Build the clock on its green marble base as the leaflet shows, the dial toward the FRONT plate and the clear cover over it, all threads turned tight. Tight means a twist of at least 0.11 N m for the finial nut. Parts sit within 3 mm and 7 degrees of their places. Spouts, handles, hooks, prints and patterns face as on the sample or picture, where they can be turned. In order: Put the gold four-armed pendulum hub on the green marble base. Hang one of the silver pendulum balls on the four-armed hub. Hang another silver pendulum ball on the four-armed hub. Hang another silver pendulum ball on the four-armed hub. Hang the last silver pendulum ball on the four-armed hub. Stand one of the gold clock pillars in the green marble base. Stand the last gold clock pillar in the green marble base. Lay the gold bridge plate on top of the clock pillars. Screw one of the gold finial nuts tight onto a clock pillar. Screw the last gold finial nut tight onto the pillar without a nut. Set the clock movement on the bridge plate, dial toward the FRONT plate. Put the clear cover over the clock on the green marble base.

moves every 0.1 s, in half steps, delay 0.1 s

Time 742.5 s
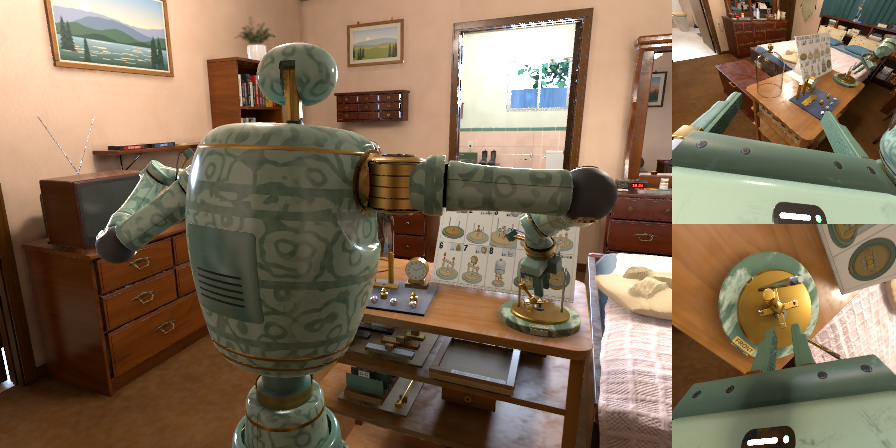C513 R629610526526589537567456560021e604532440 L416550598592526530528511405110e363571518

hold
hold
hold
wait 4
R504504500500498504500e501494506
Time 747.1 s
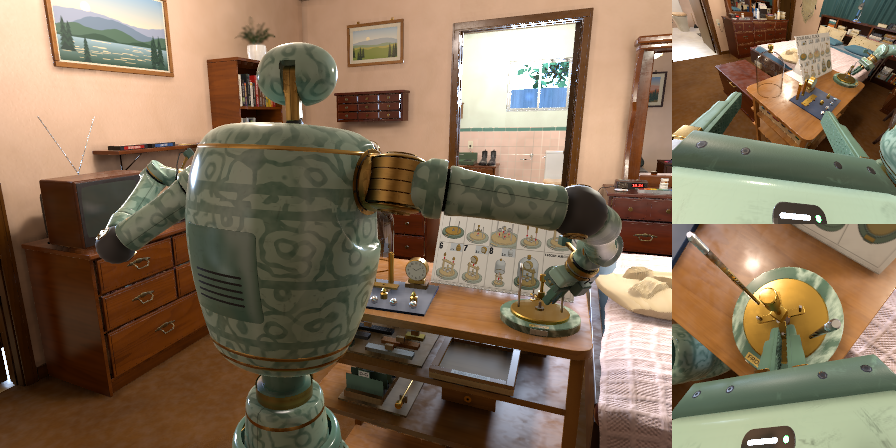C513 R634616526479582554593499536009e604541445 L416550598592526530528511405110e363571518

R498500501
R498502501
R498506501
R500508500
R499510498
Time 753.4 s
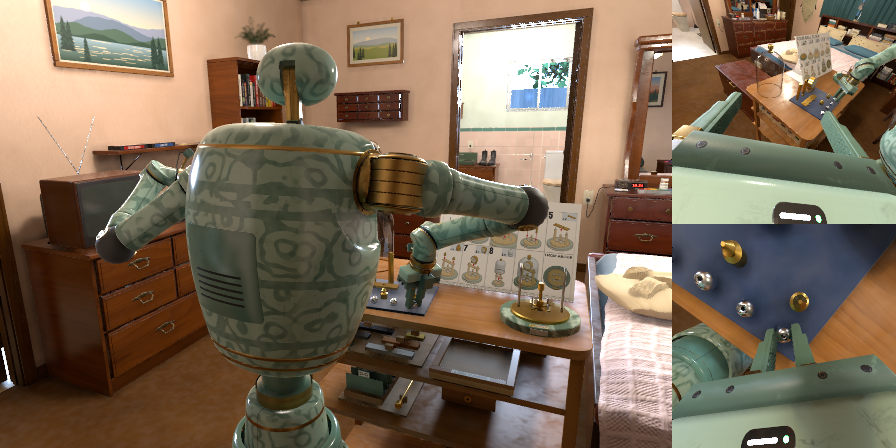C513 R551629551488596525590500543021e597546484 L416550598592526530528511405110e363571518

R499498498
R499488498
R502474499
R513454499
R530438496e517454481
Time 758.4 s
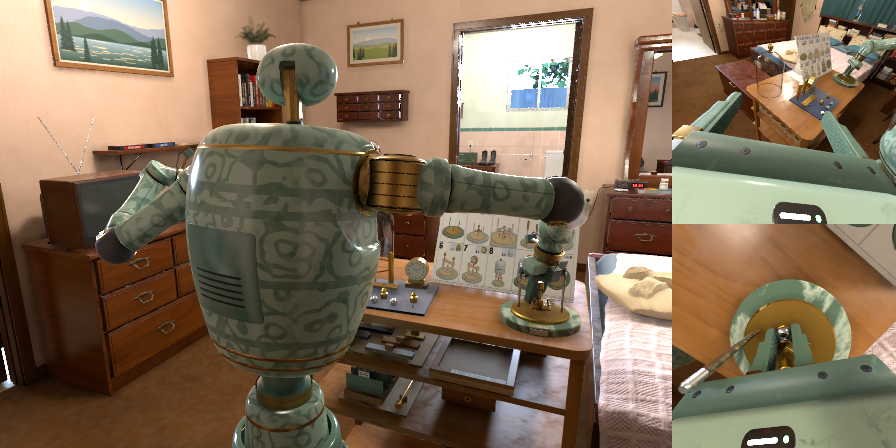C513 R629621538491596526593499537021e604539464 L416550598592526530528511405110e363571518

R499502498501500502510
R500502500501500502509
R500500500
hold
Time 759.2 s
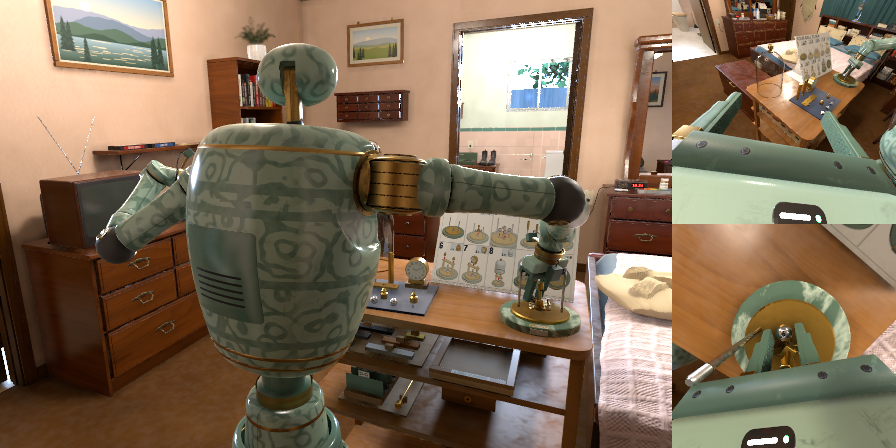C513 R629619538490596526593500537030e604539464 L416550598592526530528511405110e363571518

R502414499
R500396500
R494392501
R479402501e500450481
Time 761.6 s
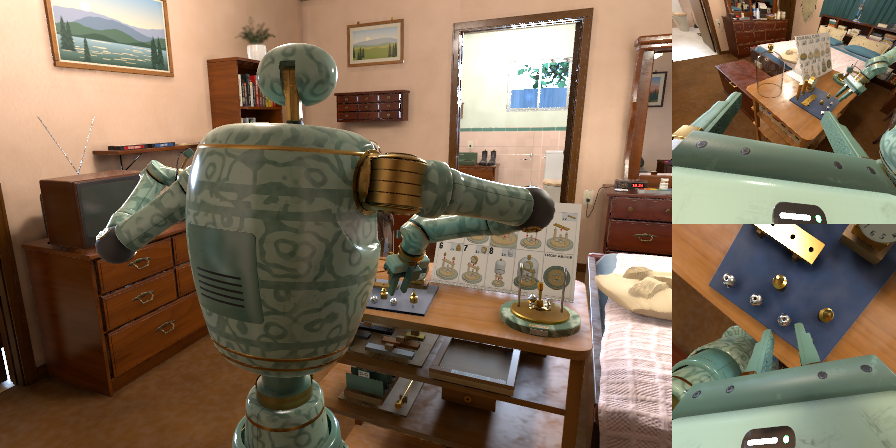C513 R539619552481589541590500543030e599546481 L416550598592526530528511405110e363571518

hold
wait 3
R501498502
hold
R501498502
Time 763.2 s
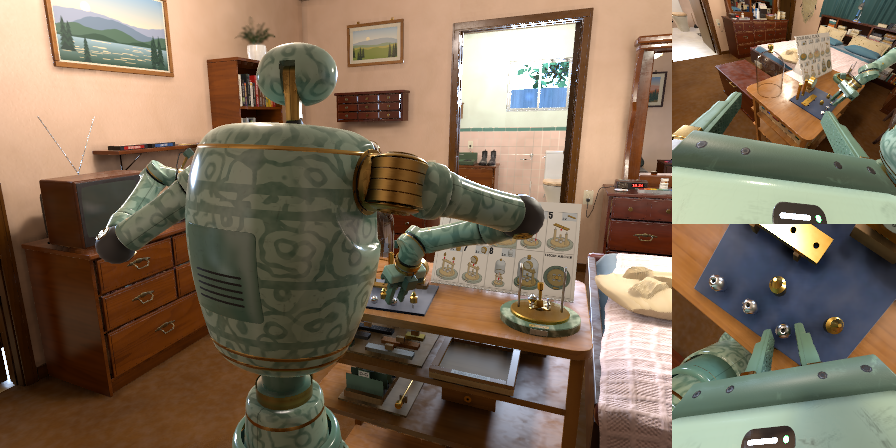C513 R537627556481589541590500543030e595552485 L416551598592526530528511405110e363571518

hold
hold
hold
R501500497500500500470
hold
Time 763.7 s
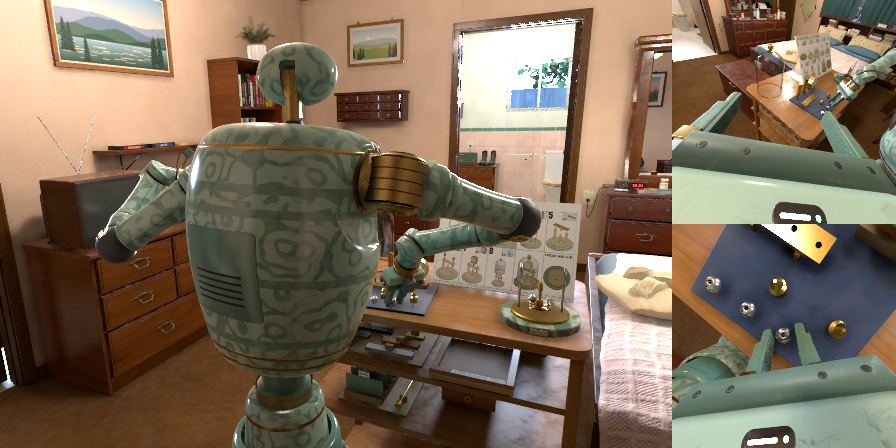C513 R537629557481589541590500543030e595553486 L416550598592526530528511405110e363571518

hold
R500500500
R500492500
R500480500
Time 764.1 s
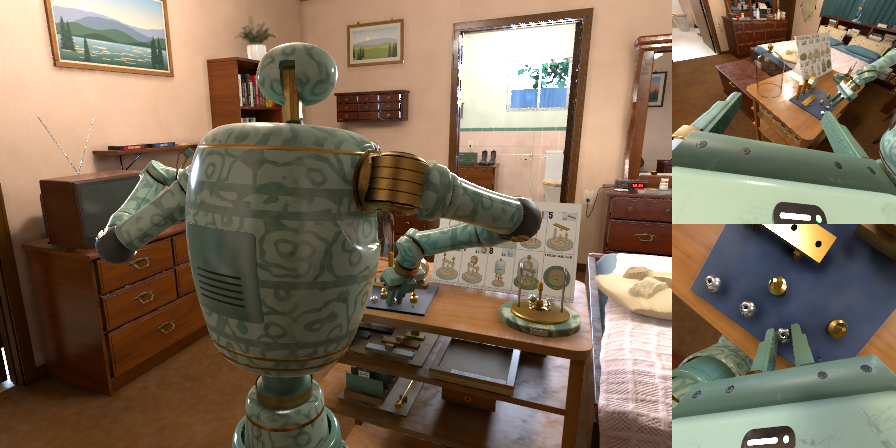C513 R537629557481589541590500543021e595553486 L416550598592526530528511405110e363571518

R510462494
R527448482500502500500
R551442465500504500500
R574452449500506500500e538452419
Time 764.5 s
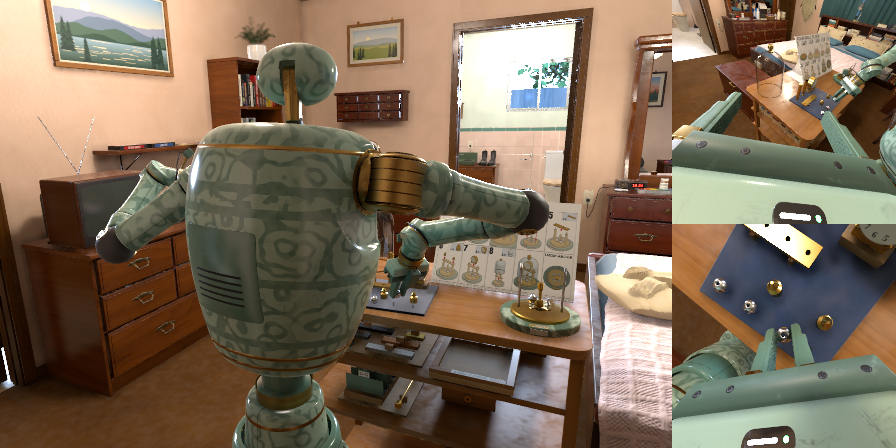C513 R541621554481589542591499542021e597548483 L416550598592526530528511405110e363571518

R592464439500506500500e536454400
R595472437500506500500e527460393
R600474437500508500500
R601474443500508500500
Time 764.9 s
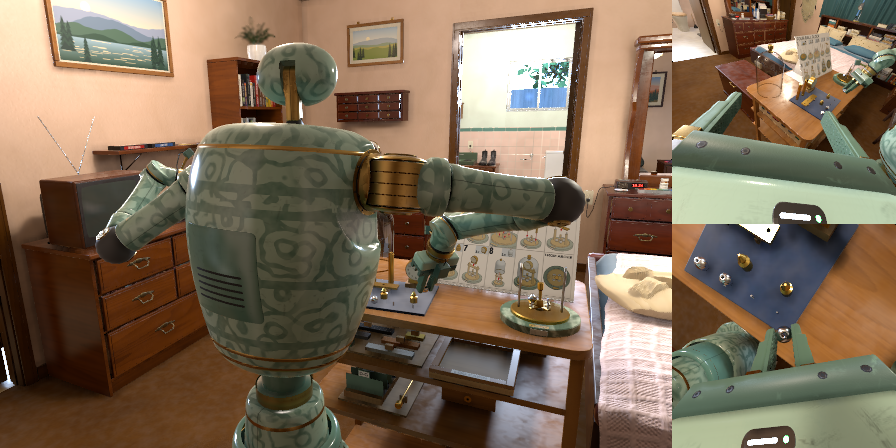C513 R559613542483589543592499538021e604539464 L416550598592526530528511405110e363571518

R606476447498508501500
R607476453498508501500
R610476463499508498500
R613476471499508498500
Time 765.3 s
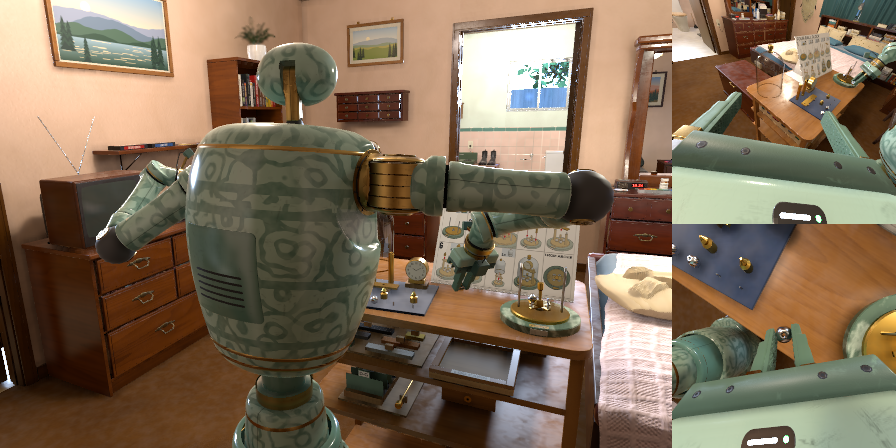C513 R581608531485589543595500532021e604534443 L416550598592526530528511405110e363571518

R613476480499506498500
R615474486500506500500
R616474492500508500500e500486496
R618476495500508500500
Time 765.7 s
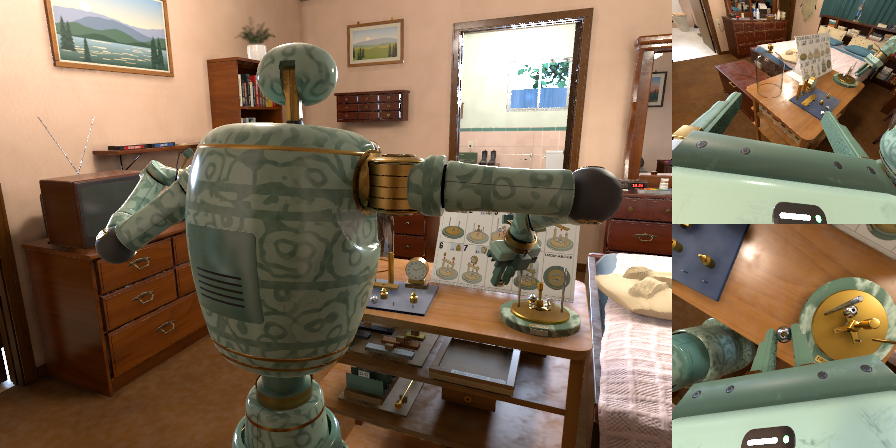C513 R605603527487589544596500528021e603531434 L416550598592526530528511405110e363571518

R616488499499508498500
R608512499499508498500
R590540498501506497500
R560566499501506497500
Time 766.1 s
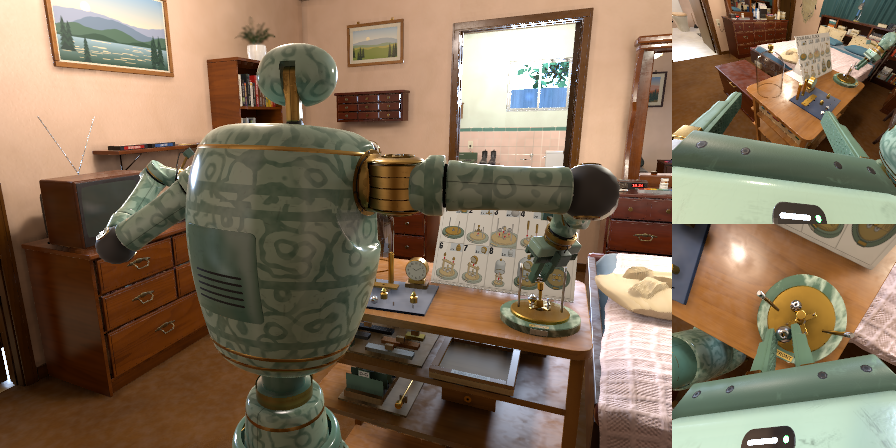C513 R628602526490589544598500522021e604531438 L416550598592526530528511405110e363571518

R532570500
R509556499
R500532500
hold
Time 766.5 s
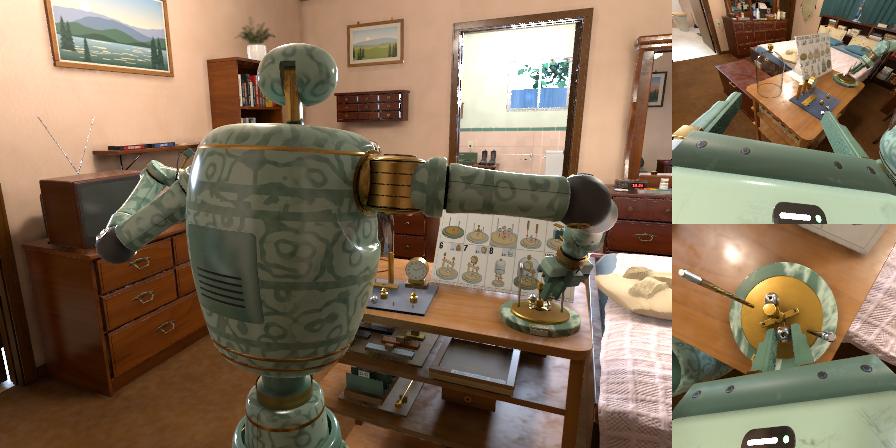C513 R634615526491589545598499520021e604536444 L416550598592526530528511405110e363571518

R499502498
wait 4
R498500501
hold
hold
hold
R499500498
R499502498
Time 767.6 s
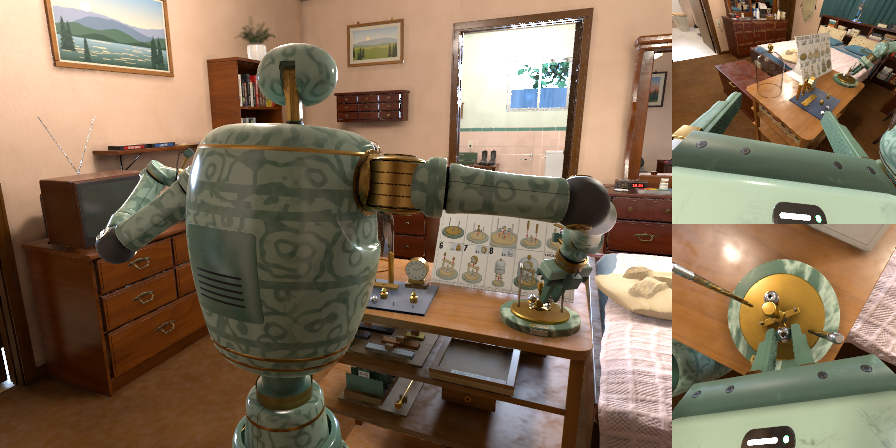C513 R634616526492589545598499520021e604536445 L416550598592526530528511405110e363571518

R499504498
R500508500
R500510500
R500510500
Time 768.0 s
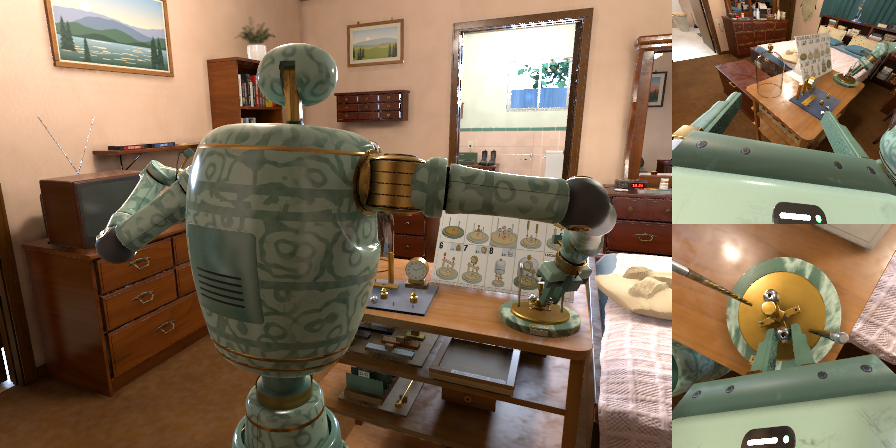C513 R634617526492589544598499520021e604537445 L416550598592526530528511405110e363571518

R500510500
R500512500
R500512500
R500508500
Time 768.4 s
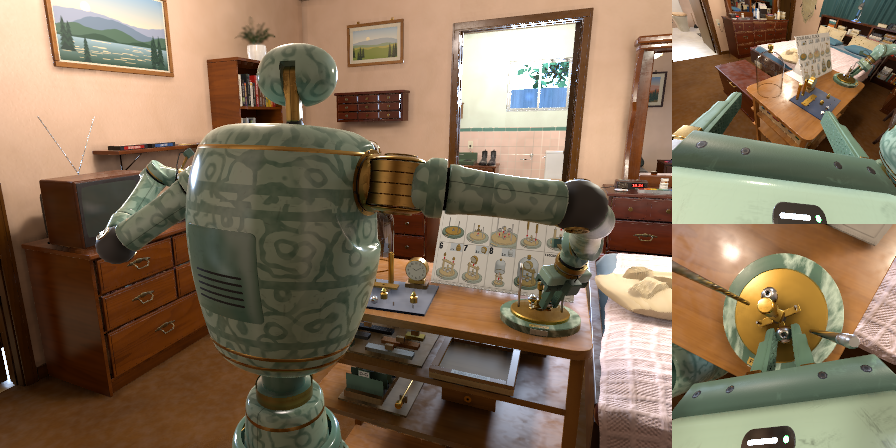C513 R634620526492589544598499520021e604538446 L416550598592526530528511405110e363571518

hold
hold
R499500498500500500510
R499502498500500500509
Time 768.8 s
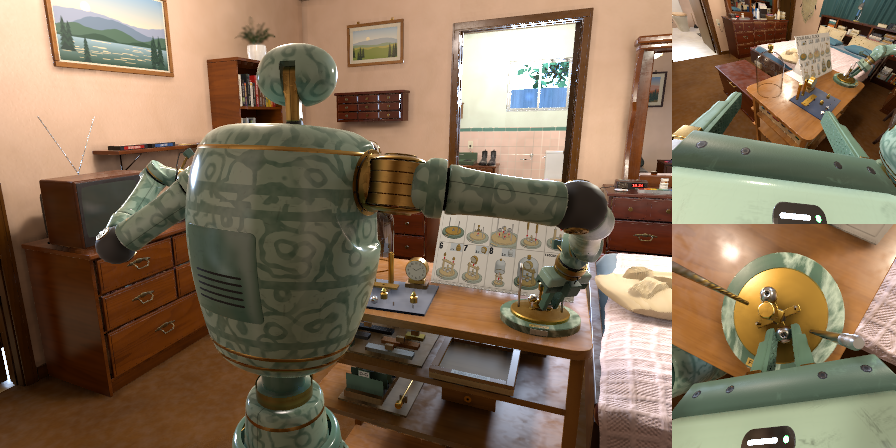C513 R634620526492589545598499520021e604539446 L416550598592526530528511405110e363571518

hold
R500492500
R500478500
R497456499
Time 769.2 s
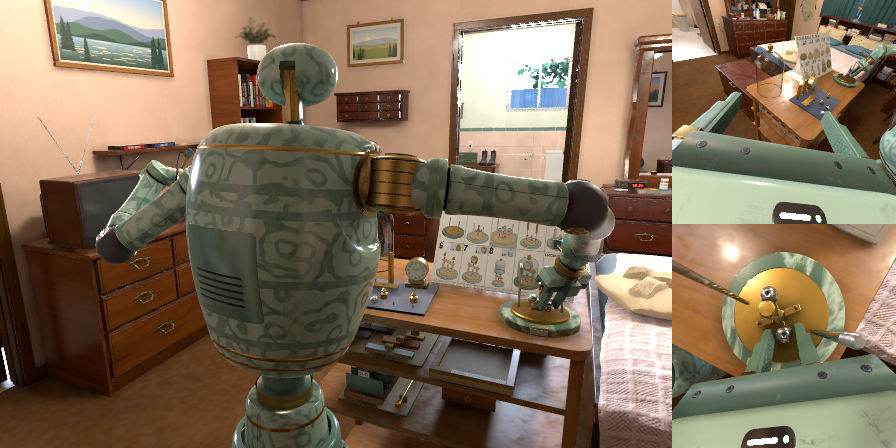C513 R634620526492589545598499520030e604539446 L416550598592526530528511405110e363571518

R491432501
R470418501500498500500
R442420500501494502500
R414440500501492502500
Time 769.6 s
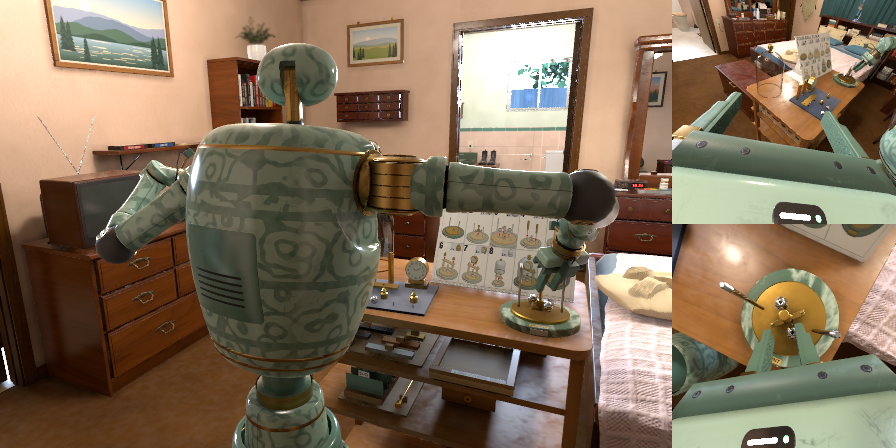C513 R630606526492589545598499521030e604533441 L416550598592526530528511405110e363571518

R395468499501492502500e492482463
R386492500500494500500
R385508498501494502500
R384518501501492502500
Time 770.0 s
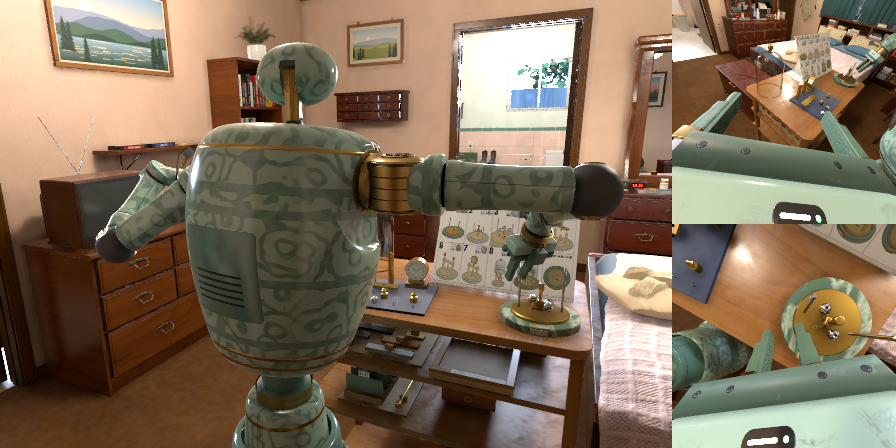C513 R608600526490589545597498526030e603530434 L416550598592526530528511405110e363571518

R386520507501492502500
R385520514501492502500
R386520519501492502500
R387520525501494502500e511510558
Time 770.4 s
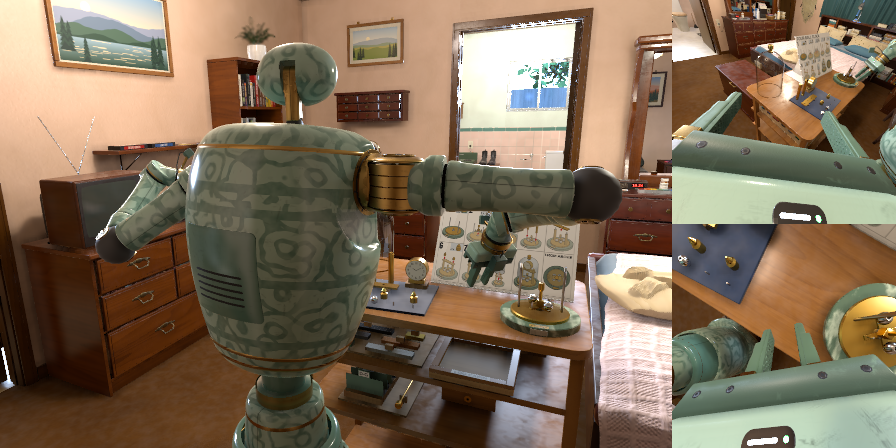C513 R585604528487588545595499531030e603531435 L416550598592526530528511405110e363571518

R391520532501494502500e510514576
R392520538501494502500e507520586
R395520543501492502500e501524597
R396520548501492502500
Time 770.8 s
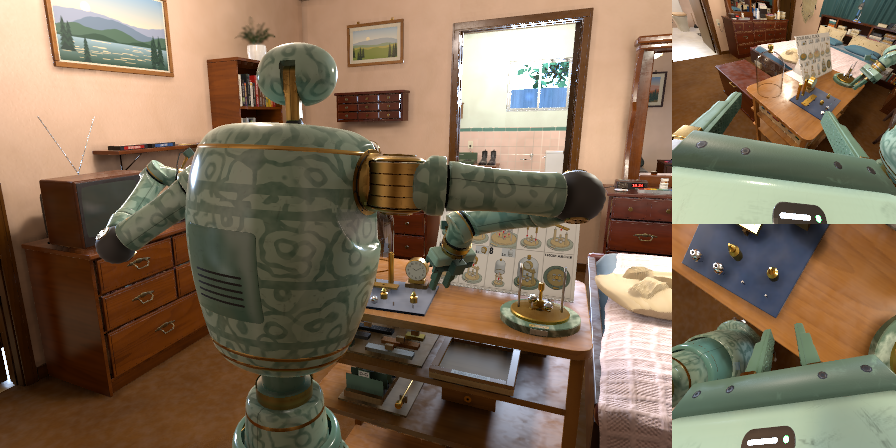C513 R562609536484588545594499535030e605535449 L416550598592526530528511405110e363571518

R399518553501494502500
R403518555503494501500
R403520555502494499500
R410524553500494500500e460534601
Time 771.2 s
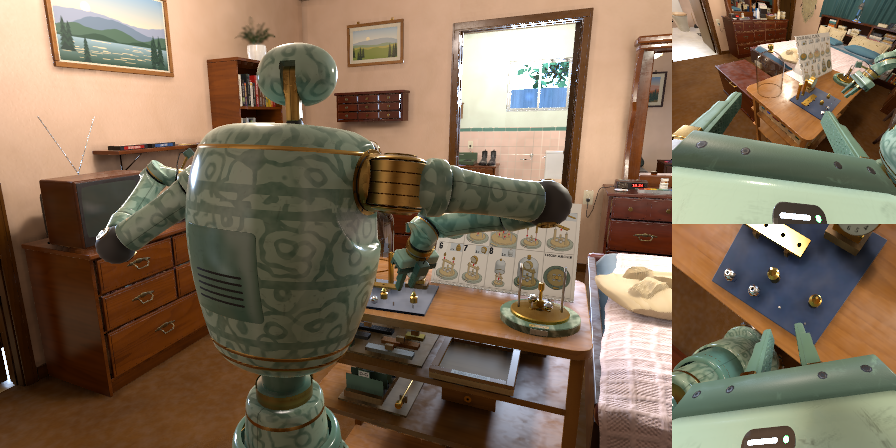C513 R541613547481587545592499540030e602542472 L416550598592526530528511405110e363571518

R420528550501494502500e456532586
R445528540
R469524526
R488516512
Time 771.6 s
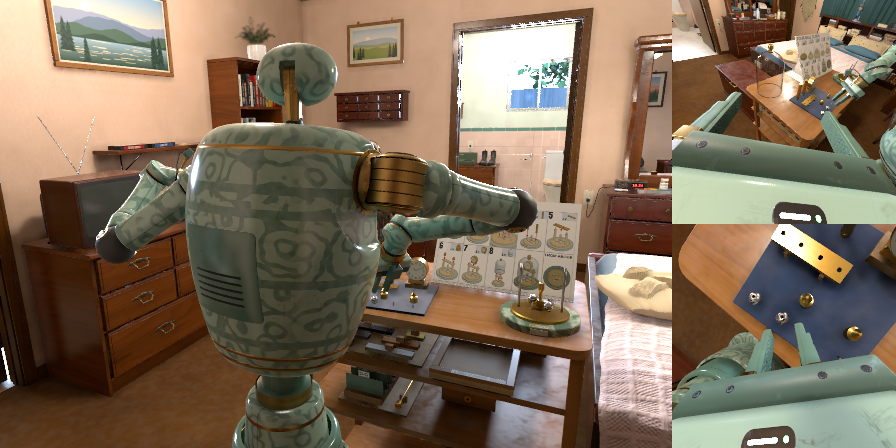C513 R526619557479587544590500543030e594549490 L416550598592526530528511405110e363571518

hold
hold
hold
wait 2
R502500499
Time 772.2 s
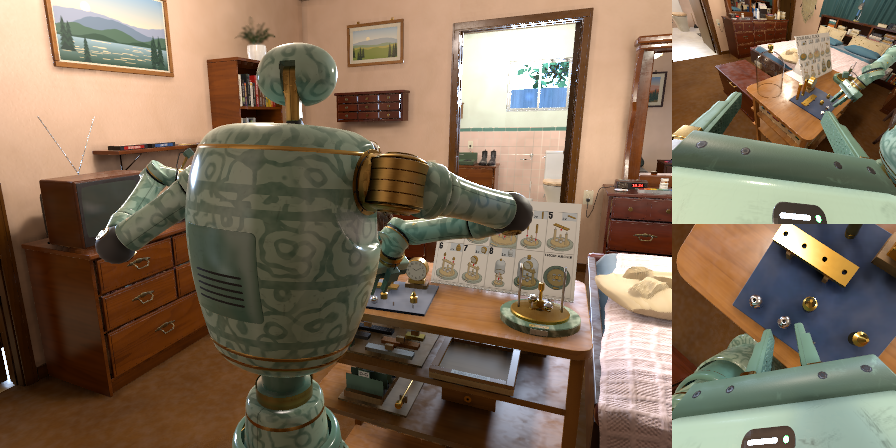C513 R526620557479587544590500543030e592551491 L416550598592526530528511405110e363571518

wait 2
R501500502
R499506505
R495516508
R492530514
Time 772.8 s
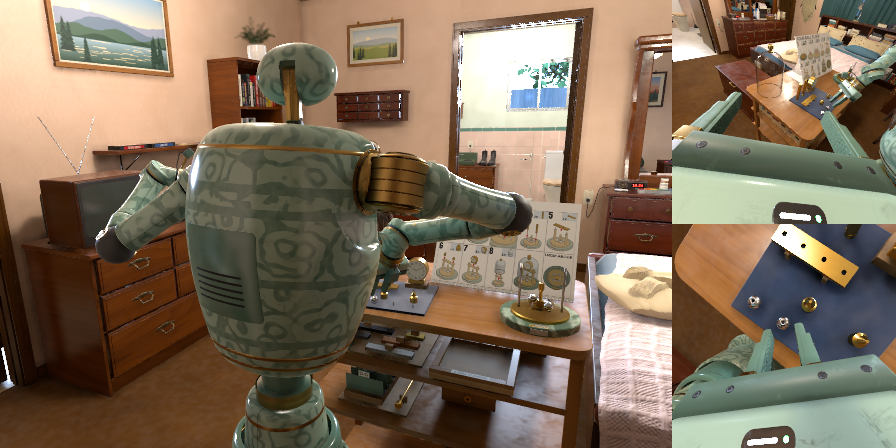C513 R526621558479587544590500543030e592551491 L416550598592526530528511405110e363571518

R492538518
R491534517
R494522510
R496510505
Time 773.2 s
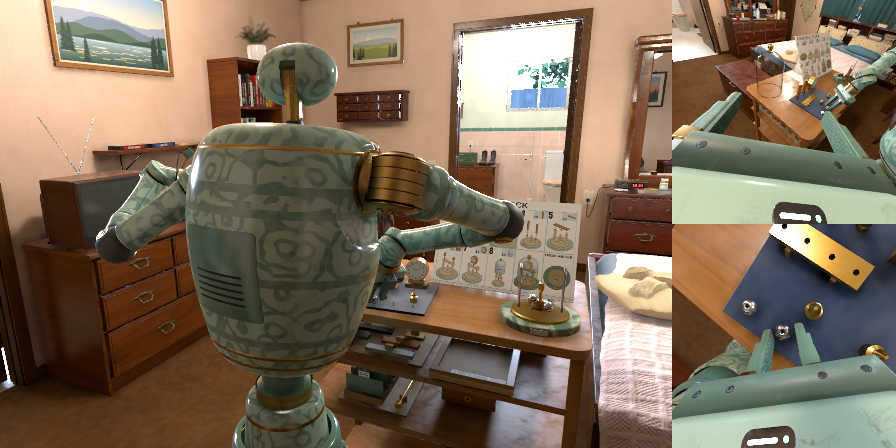C513 R524628562479587544590500543030e589556494 L416550598592526530528511405110e363571518

hold
hold
hold
R502498499500500500470
hold
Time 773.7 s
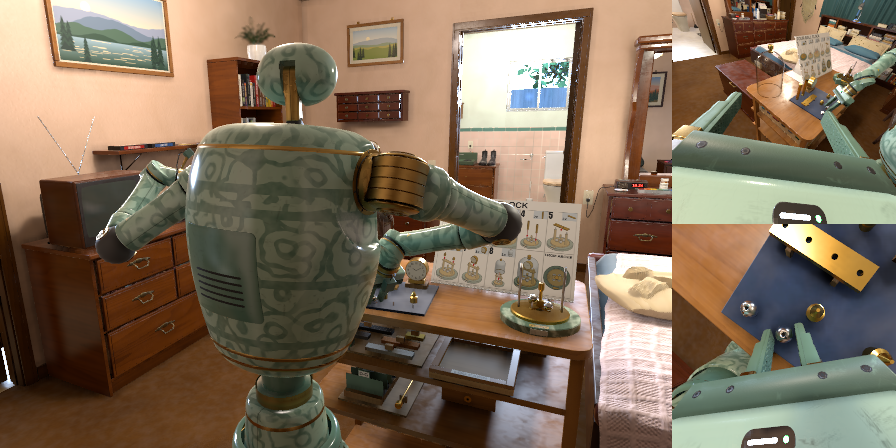C513 R524629562479587544590500543030e588557494 L416550598592526530528511405110e363571518

hold
R500500500
R500494500
R500482500
R507462496500502500500
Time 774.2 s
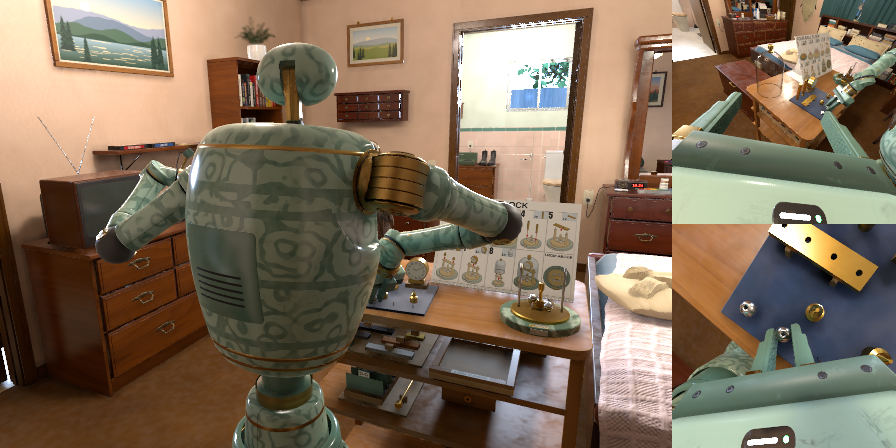C513 R524629562479587544590500543021e588556494 L416550598592526530528511405110e363571518

R520444486500506500500e522460490
R540434474500516500500
R563434461500526500500
R578438451500534500500
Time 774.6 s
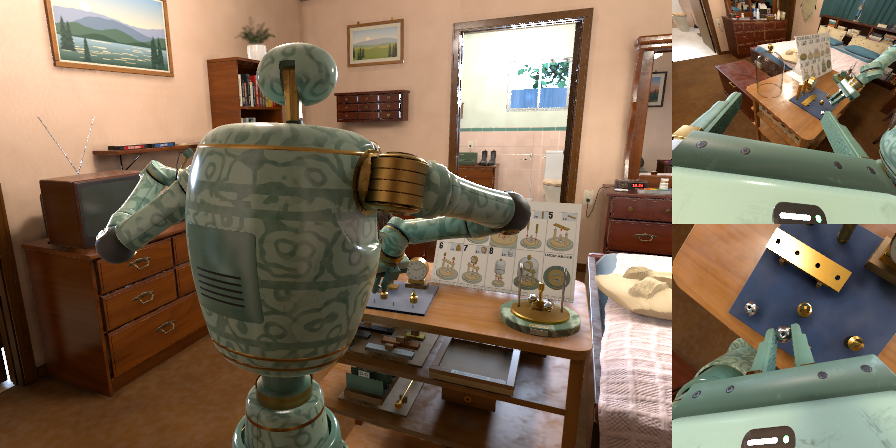C513 R528618559482587546593500538021e593550491 L416550598592526530528511405110e363571518

R587444446500536500500
R590448444499538498500
R591450446499538498500e531460414
R593448450500540500500e524458411
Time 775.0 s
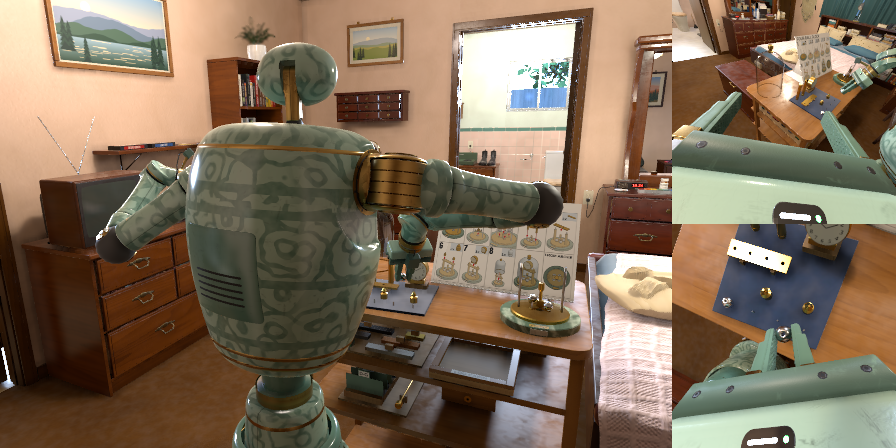C513 R545606549493587549599500514021e601543474 L416550598592526530528511405110e363571518

R595448453500540500500e517462411
R597448456499538498500e511464412
R600448462497538499500
R603448469498540501500
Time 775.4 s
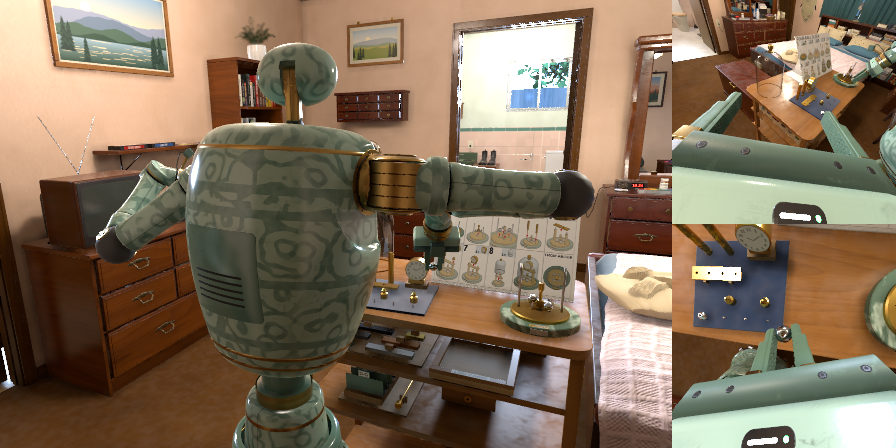C513 R564596539507587549599500487021e605535456 L416550598592526530528511405110e363571518

R603448474500540500500
R604448480500538500500
R606448484499538498500
R608452490499540498500
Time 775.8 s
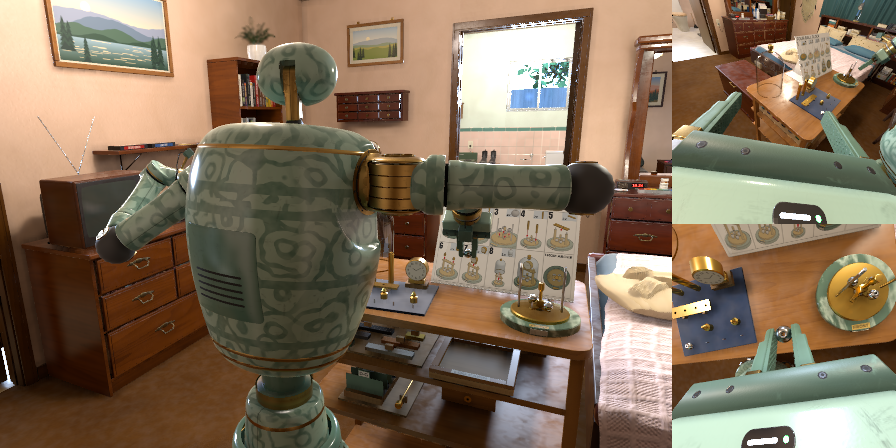C513 R586585533519587545592500460021e604529442 L416550598592526530528511405110e363571518

R610458493499540498500
R609482496500538500500
R605516496502538499500e501500502
R590554495501538497500e503510517
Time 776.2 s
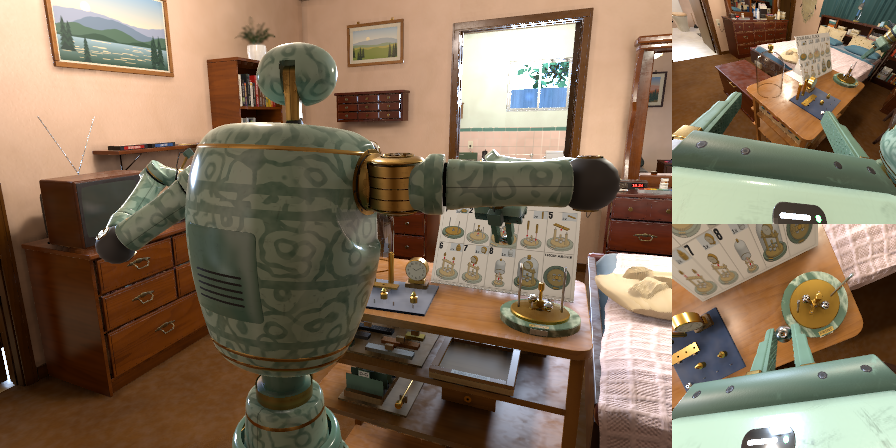C513 R608577531530588538577500437021e604527439 L416550598592526530528511405110e363571518

R568582497501538497500e504520523
R545602497499538498500
R527612495499538498500
R516610495500534500500
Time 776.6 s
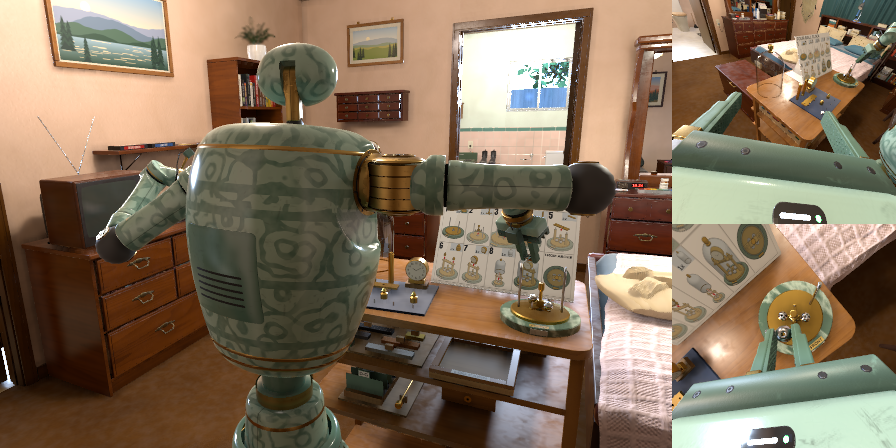C513 R623592530540587528557500418021e605531443 L416550598592526530528511405110e363571518

R509600495502526499500
R503578498502518499500
R499552498500510500500
R497528499
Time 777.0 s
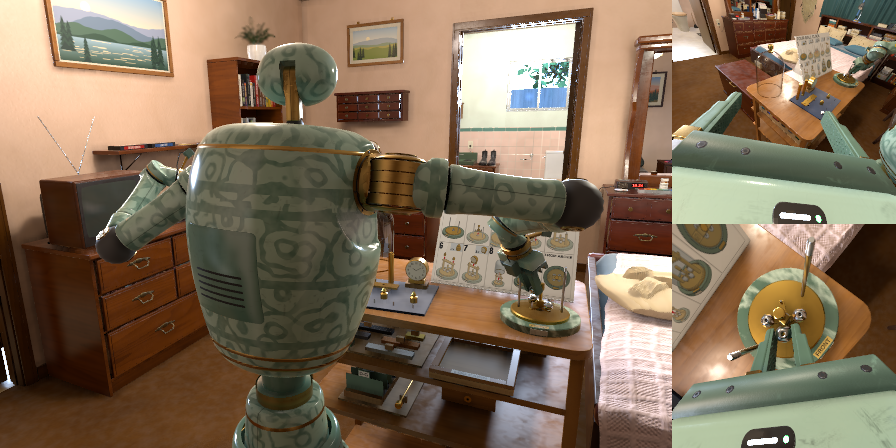C513 R626612529545587520540500408021e605539450 L416550598592526530528511405110e363571518

R497512499
hold
hold
hold
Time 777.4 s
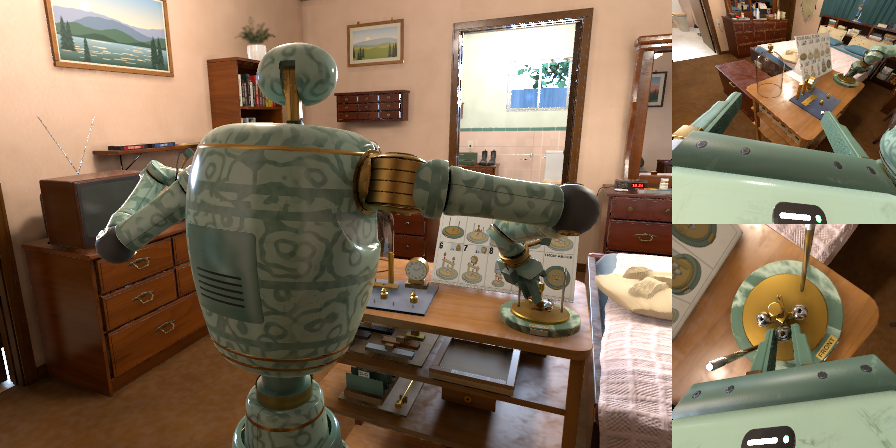C513 R626616529545587519539500408021e604541452 L416550598592526530528511405110e363571518

R500498500
hold
hold
R498498501
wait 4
R500502500
R500506500
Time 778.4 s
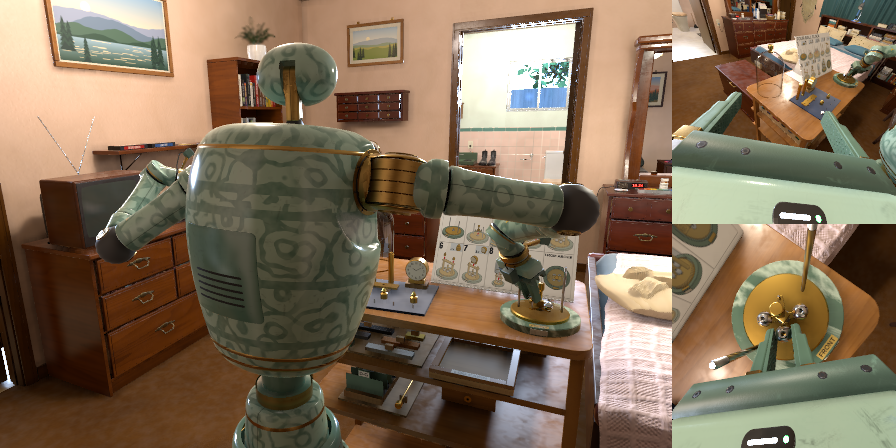C513 R626616530545587519539500408021e604541452 L416550598592526530528511405110e363571518

R500508500
R499510498
R499510498
R500512500
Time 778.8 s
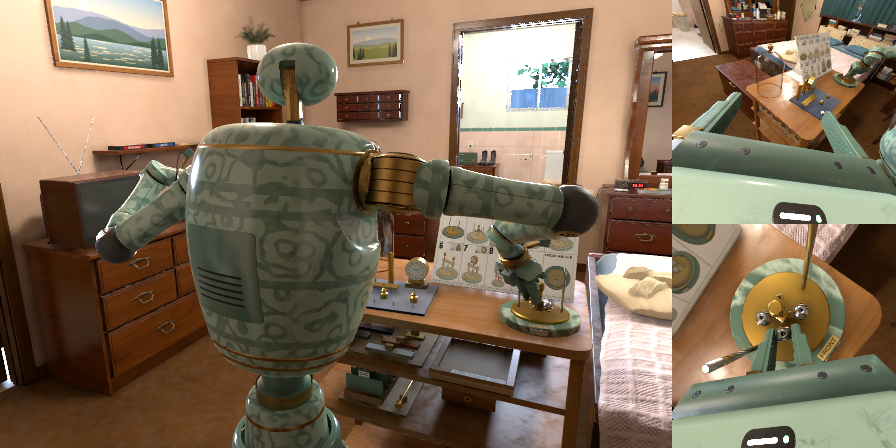C513 R626618530545587519539500408021e604542452 L416550598592526530528511405110e363571518

R500512500
R500512500
R499506498
R499502498
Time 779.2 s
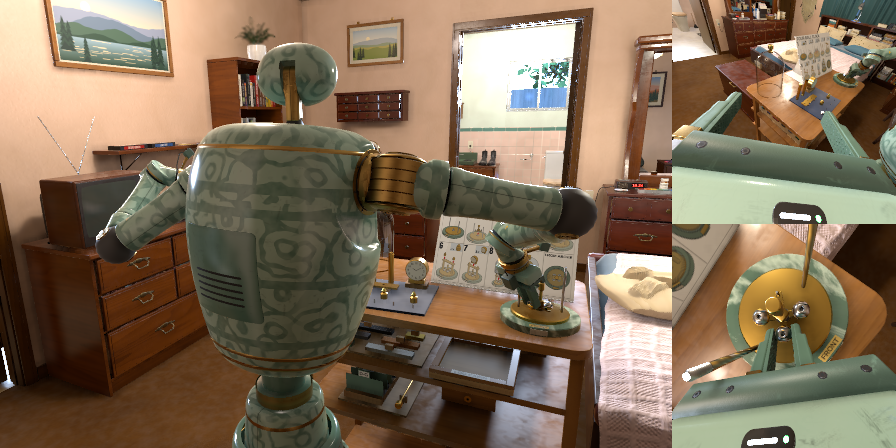C513 R626620530545587519539500408021e604543453 L416550598592526530528511405110e363571518

hold
hold
hold
hold
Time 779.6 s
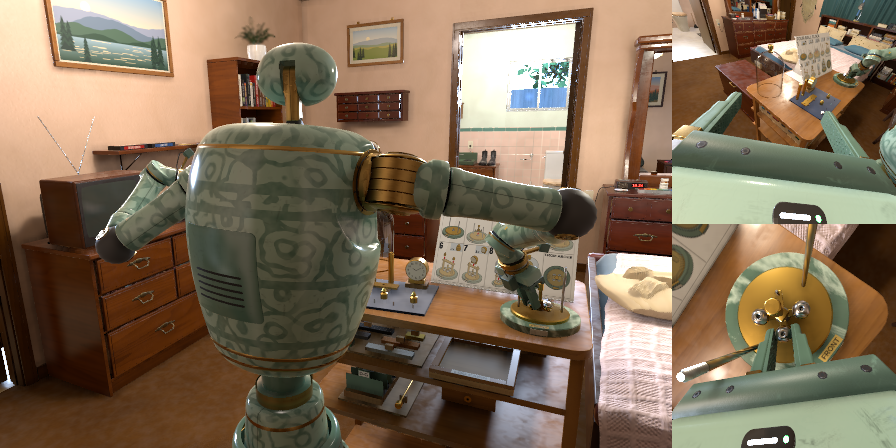C513 R625621530545587519539500408021e604543453 L416550598592526530528511405110e363571518

R500500500500500500510
R500500500500500500509
hold
hold
